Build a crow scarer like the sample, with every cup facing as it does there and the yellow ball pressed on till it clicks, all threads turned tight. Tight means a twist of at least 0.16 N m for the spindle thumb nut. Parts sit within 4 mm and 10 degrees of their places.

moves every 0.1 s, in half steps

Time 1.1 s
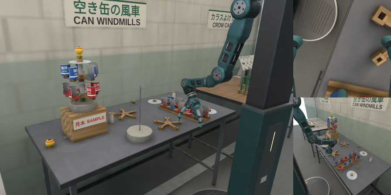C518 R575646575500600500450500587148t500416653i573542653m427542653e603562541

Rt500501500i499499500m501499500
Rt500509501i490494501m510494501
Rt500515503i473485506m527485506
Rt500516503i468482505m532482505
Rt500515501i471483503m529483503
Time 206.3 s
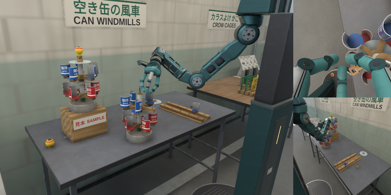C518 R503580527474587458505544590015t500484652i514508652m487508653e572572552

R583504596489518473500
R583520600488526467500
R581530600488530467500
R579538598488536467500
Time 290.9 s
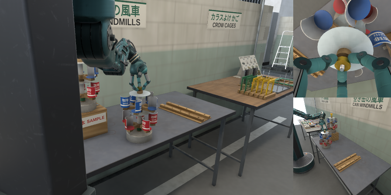C518 R491582540510597522408501540023t500482651i518510652m482510652e465538470

hold
Rt500509496i486492493m515491492
R498496502500496502500t500503499i495497498m505497498
R498496502500484502500t500499500i501500500m499500500
R500498502500466500500t500499500m499501500
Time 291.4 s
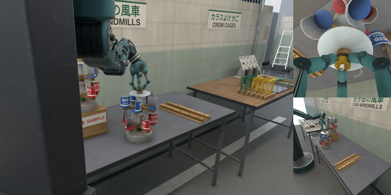C518 R491582540509597522407500538025t500481651i519511652m482510652e465539470

R500498502500434500500t500499500i501501500m498501500
R502500502500406502500t500499499i501501499
R504502500500392502500t500498499i502501499m497502500
R504500500500390500500t500498499i502501499
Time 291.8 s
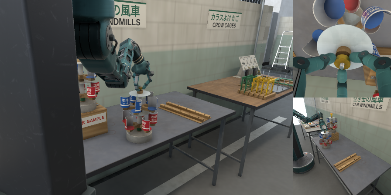C518 R491582541494597522403499476030t500478651i521512652m480512652e470551463

R504500500500388500500t500498500i502501500
R504500502502394500500i501500500
R504500502502418502500t500498501i501500501m499501500
R502500500500444502500t500498501
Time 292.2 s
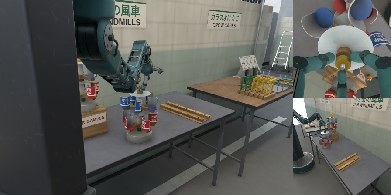C518 R491581541480597513444500417034t500476651i523513651m478513652e478553461

R500500500500470500500t500497501m499501500
R500500500t500498501
Ri501500500
hold
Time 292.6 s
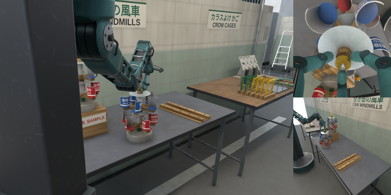C518 R491581541479597511455500411037t500473652i523513652m477513652e479552461

Rt500502500i498499500m502499500
Rt500505500i496498500m504498500
hold
Rt500505500i496498500m504498500
Rt500505500i500500501m504498500
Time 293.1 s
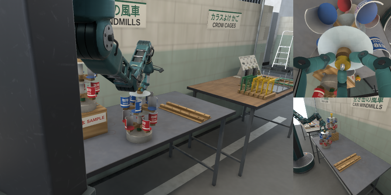C518 R491581541479597511455500411029t500478652i521512652m480511652e479552461

Rt500501499i498499499m502499499
Rt500505497i492495496m508496496
Rt500509495i486492492m513493493
R500500500500504500500t500510496i485492493m513492493
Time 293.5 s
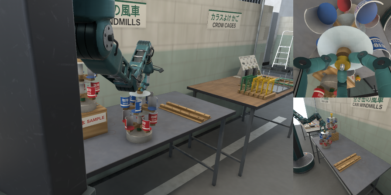C518 R491582541479597510455500411024t500481651i519511651m482510652e479552461

R500498500500524500500m513492493
R498498498500550500500m514492493
R498500498500574500500i486492493
R496500498500590500500t500510495i484491492m516491491
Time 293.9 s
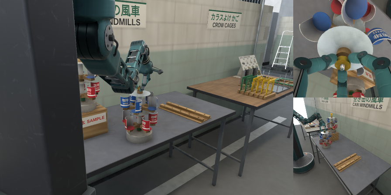C518 R491582541484597518423500436024t500481651i519511652m482510652e476554460

R496500498500600500500t500512494i482490490m518490490
R496500500498602500500i481489490m518489490
R496498502498600500500
R496498502498598498500
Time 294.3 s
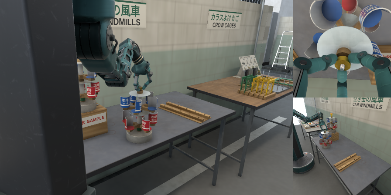C518 R491582541500597523400499504023t500482651i519511651m482510651e468548465

R496498502500580498500
R498498502500558498500
R498498502500532500500
hold
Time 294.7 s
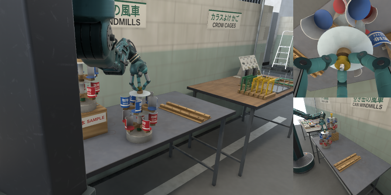C518 R491582541509597522408500539023t500481651i519511651m483510651e465537470

R500498502
hold
Rt500509496i486492493m514492493
Rt500503499i495497498m505497498
R500498504502498502500t500499500i501500500m499500500
R500498504502484502500t500499500m499501500
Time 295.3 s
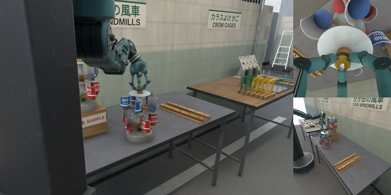C518 R491582541509597522407500538027t500480652i520512652m482511652e465537470

R500500502500466500500t500498500i501501500m498501500
R502502500500434500500i501501500m498501500
R502502500500406502500t500498499i502501499m497502500
R504502498500392500500
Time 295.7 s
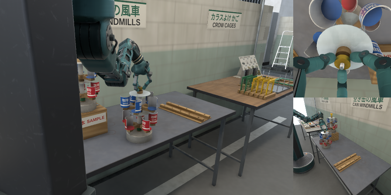C518 R491582541496597523401499485031t500477651i522513652m479512652e468548465

R506500498500390500500t500497500i501500500m498501500
R506502500500390500500t500497501m498501501
R504500502502394502500t500497501i501500501
R502500502502418502500
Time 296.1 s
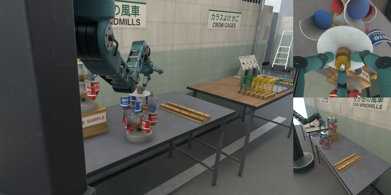C518 R491582541480597514439499421036t500474652i523513652m477513652e476553460

R502500502502444500500m499501500
R500500500500472500500
hold
hold
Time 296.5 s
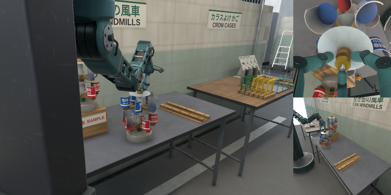C518 R491582541478597511454500411037t500474652i523513652m477514652e480552461

hold
R500502500500500500500t500502500i498499500m502499500
Rt500504500i496498500m504498500
R500500500
Rt500504500i496498500m504498500
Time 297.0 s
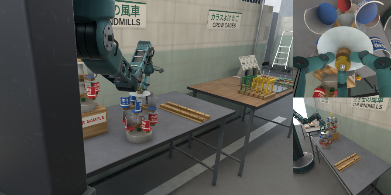C518 R491582541478597511454500411031t500477652i521512652m479512652e480552461

Rt500504501i496498500m504498500
Ri501500500m504497500
Rt500500499i497498499m503498499
Rt500505497i489494495m510494495
Rt500509495i484491492m515492492
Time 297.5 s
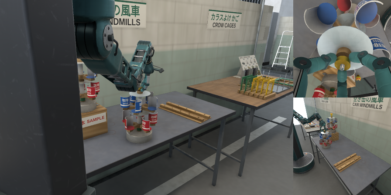C518 R491582541478597511454499411025t500480651i519511652m482511653e480552461

hold
R500500500500504500500
R500498500500524500500
R500498498500548500500
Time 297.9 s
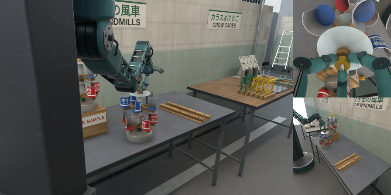C518 R491582541480597513444499417024t500481651i519511652m482510652e479552460

R498500498500574500500
R496500498500592500500t500509496i484491492m516491491
R496500498500598500500t500511495i482490491m517490490
R496500500500600500500t500513494i481489489m519489489
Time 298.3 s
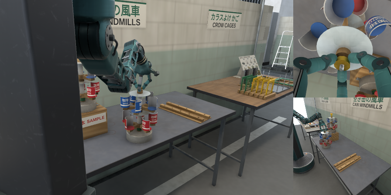C518 R491582541491597523405499468024t500481651i518511652m482510652e472553461

R496498502498600500500
R496498502498598500500
R496498502500580498500
R498498502500558498500
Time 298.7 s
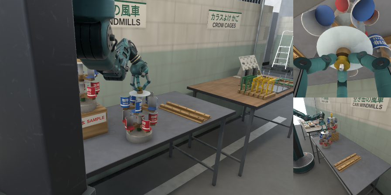C518 R491582541507597523405500530023t500481651i518511652m483510652e466543468

R500498502500532500500
hold
hold
hold
Rt500507497i490494495m509494495
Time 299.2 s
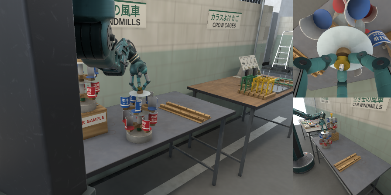C518 R491582541509597523408500539023t500481651i518511652m483510652e465538470

R500498502500494500500t500499500i499500500m501500500
R500498502500482500500i501500500m499500500
R502500500500466500500t500499500i501501500m499501500
R504502500500434502500t500499500i501501500m498501500
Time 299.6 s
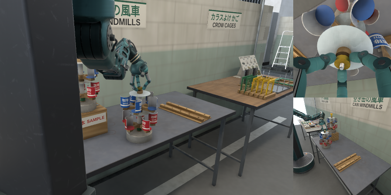C518 R491582541505597524402500522028t500478652i521512652m482511652e466542468

R504502500498406502500t500498500i501501500m497502500
R504502500500392500500t500497500i502501500
R504500500502392500500m497502500
R504500500500390500500t500497500
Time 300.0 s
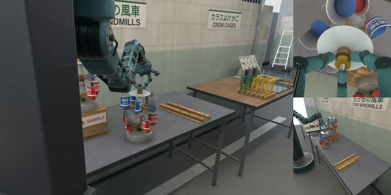C518 R491582541487597520415499447034t500475652i523513652m479512652e472553461

R504500502500396500500m498501500
R504500502502418500500
R502500502502444500500i501500500m499501500
R500500500500470500500t500499500
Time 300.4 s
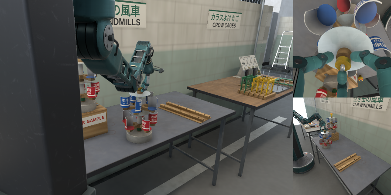C518 R491582541479597511454500411036t500474652i523513652m477513652e479552460

hold
hold
hold
Rt500501500i498499500m502499500
Rt500507500i496498500m504498500
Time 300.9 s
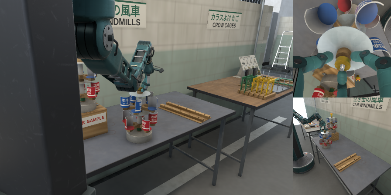C518 R491582541479597511455500411036t500473652i523513652m477513652e480552461

Rt500509500
Rt500504500i496497500m504498500
Rt500503500i496497500m501499500
Ri496498498m503498498
Rt500508497i489494494m511494495
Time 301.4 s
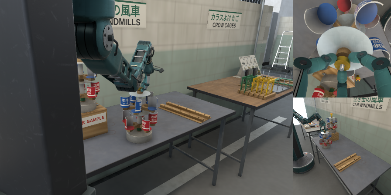C518 R491582541479597511455500411027t500480652i519511653m480512652e480552461

Rt500514493i482490489m518489490
R500500502500504500500t500515493i480489489m520488489
R500500500500524500500
R500498500500550500500
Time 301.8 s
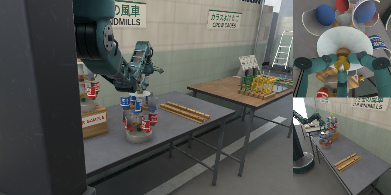C518 R491582541480597513445500417024t500482651i518510651m481511652e479553460

R498500498500574500500i482490490
R496500498500590500500
R496500498500598500500
R496500500500600500500
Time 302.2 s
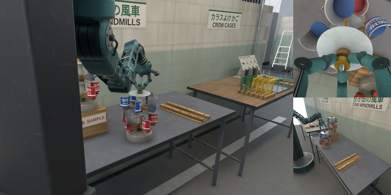C518 R491582541491597523406499466023t500481652i518510651m482511651e472553461

R496500502498602500500
R496500502498598500500
R496498502500580498500
R496498502500560498500
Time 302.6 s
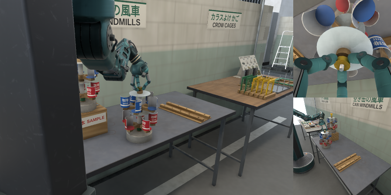C518 R491582540507597523404500529023t500481652i518510651m482510651e466543468

R498498502500534500500t500514493m518490491
hold
hold
Rt500511495i487492494m513492493
R500500502500496500500t500504498i495497498m505497498
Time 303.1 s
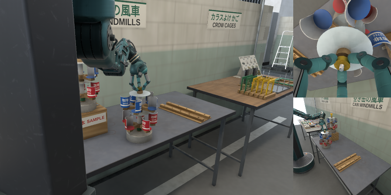C518 R491582540509597522407500538024t500481652i518510651m482510652e465538470

R500500502500484500500t500499500i501500500m499500500
R500500502500468502500t500499500m499501500
R502500502500436502500t500498500i501501500m498501500
R504502502500408502500t500498500i501501500m498501500
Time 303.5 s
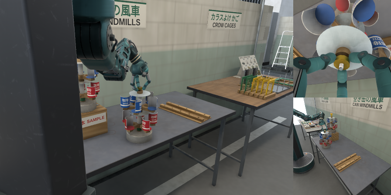C518 R490582541502597524401499513028t500478652i520512652m481511652e467545467

R506502500502394500500t500498499i503501499m497502500
R506500500502390500500t500498499m498501500
R504500502502390500500
R504500502502396500500t500498500i501500500m499501500
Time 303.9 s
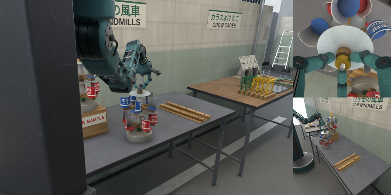C518 R491582541485597519420499439034t500476651i522513651m478513652e474554461

R504500502502418500500t500498501i501500501
R502500502500446500500t500498501m498501500
R500500500500472500500
hold
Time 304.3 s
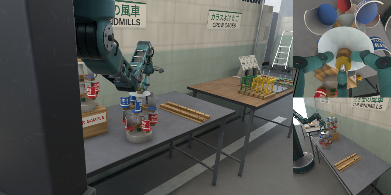C518 R491582541478597511454500411037t500473652i523513652m477513652e480552461

hold
hold
hold
Rt500502500i498499500m501499500
Rt500505500i496498500m506496500
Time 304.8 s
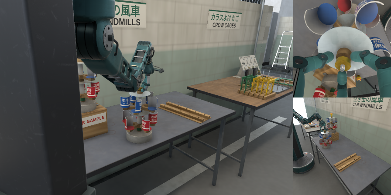C518 R491582541478597511454500411036t500474652i523513652m477513652e480552460

Rm508496500
Rt500505500i496498500m503498500
Rt500504500i496498500m499501500
Rt500501499i498499499m503498499
Rt500505497i492495496m510494496
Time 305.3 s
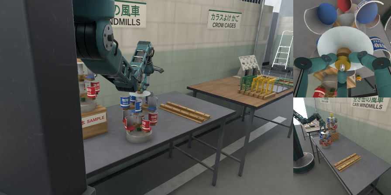C518 R491582541478597511454500411027t500480652i519511652m480512653e480552460

Rt500510495i486492492m517490492
R500500500500502500500
R500500500500524500500t500508497m514492493
R500498498500548500500
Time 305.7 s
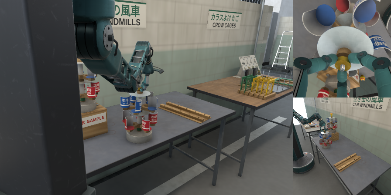C518 R491582541479597513444500417024t500482651i518511651m482511652e479553460

R498498498500574500500
R496500498500590500500i487493494
R496500498500598500500t500510496i485491493m516491492
R496500498498598500500t500511494i483490491m518490490
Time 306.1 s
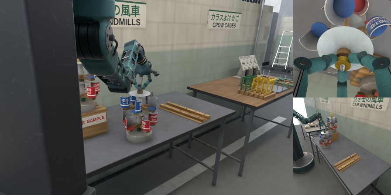C518 R491582541491597523405499468024t500482651i518511651m482510652e472553461

R494500500498600500500t500513494i481489490m520489489
R494500500498596498500
R494498500500578498500t500512494
R496498502500558498500
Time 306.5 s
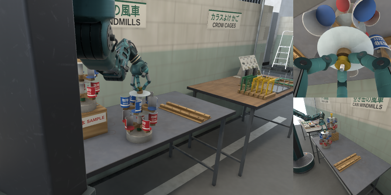C518 R491582541508597523404500529023t500482651i518511651m483510652e466543468

R498498502500532500500
hold
hold
R498498502500498502500t500509496i486491493m514492493
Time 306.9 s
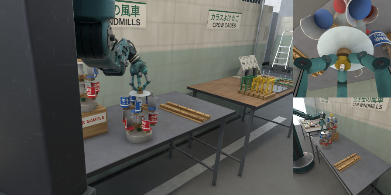C518 R491582541510597522408500538023t500482651i518511651m483510652e465538470

R498498502500494502500t500503499i495497498m505497498
R498498502500482502500t500499500i501500500m499500500
R498500502500466500500t500499500
R500500502500436500500t500498500i501501500m498501500
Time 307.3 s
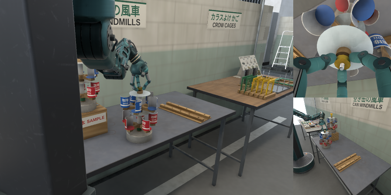C518 R491582541506597523403500526027t500479652i520512652m481511652e466542468

R502502500500408502500i501501500m498501500
R504502500500394502500t500498499i503502500m497502500
R506500500500390500500i502501499
R506500500502390500500
